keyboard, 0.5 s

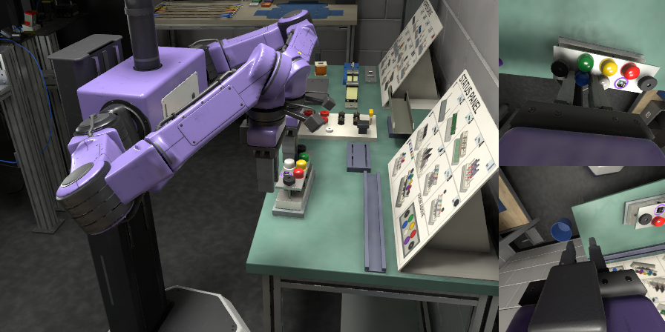R 15 490 816, 0 100 0, 25 0 97, 28. L 73 584 1089, 0 100 0, -24 0 -97, 28. Camera 672, -2 49 87, 100 4 0

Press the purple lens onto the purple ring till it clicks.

L> d1 r43 w18 q2
